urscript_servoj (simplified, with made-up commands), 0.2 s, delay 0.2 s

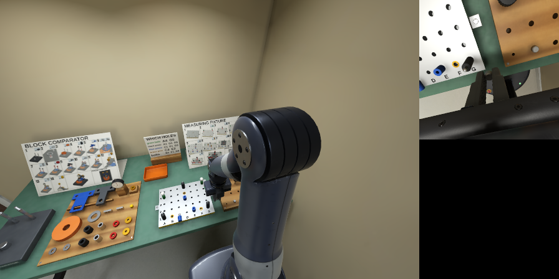R joints -2 20 118 -1 41 2, 358 7 80, 0 -1 -100, 1 -100 1, 13. Torso joints 545. Base. Camera 24 131 706, 76 -20 -61, -25 -97 0
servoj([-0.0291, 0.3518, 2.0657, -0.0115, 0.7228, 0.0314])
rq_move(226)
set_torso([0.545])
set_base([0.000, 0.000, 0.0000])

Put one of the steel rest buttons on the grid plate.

servoj([-0.3230, 0.3924, 1.9922, 0.0047, 0.7613, 0.3135])
rq_move(255)
set_base([0.000, 0.000, -0.0004])
